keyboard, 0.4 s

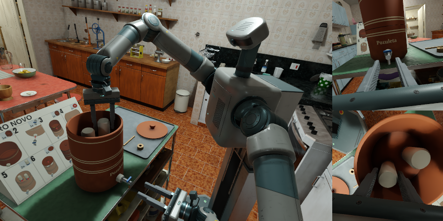R -217 440 649, 0 100 1, -92 0 -39, 56. L -24 643 511, -91 -1 42, 42 0 91, 44. Base. Camera 1543, 5 46 89, 99 -10 0

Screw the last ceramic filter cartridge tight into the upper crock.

R> q46
